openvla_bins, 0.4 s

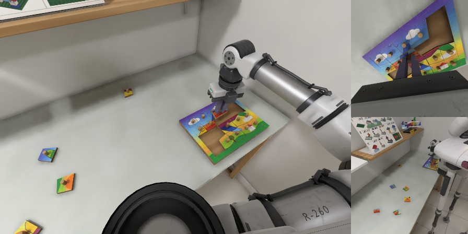R 171 -29 593, 0 63 78, 97 -18 15, 11. Base. Camera 507, 0 -63 -77

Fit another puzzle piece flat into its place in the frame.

135 139 130 128 128 128 0 128 128 128
